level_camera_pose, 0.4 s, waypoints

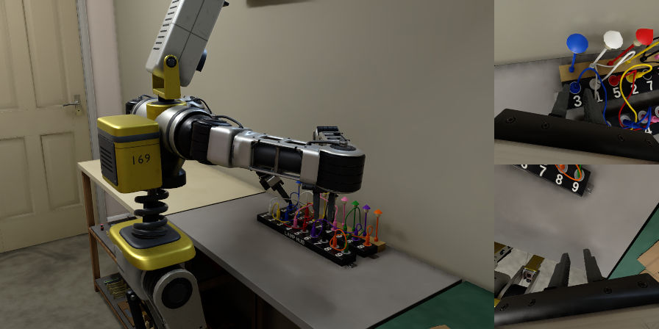R 199 446 1103, 0 100 0, 93 0 -36, 25. L 142 570 1591, 57 81 12, 21 0 -98, 25. Base. Camera 643, 0 27 96, 100 1 0
R550612526500600500593500464025 L536643648557581512521500402025 B500500500

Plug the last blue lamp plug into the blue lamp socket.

L514619638541591509521500402025
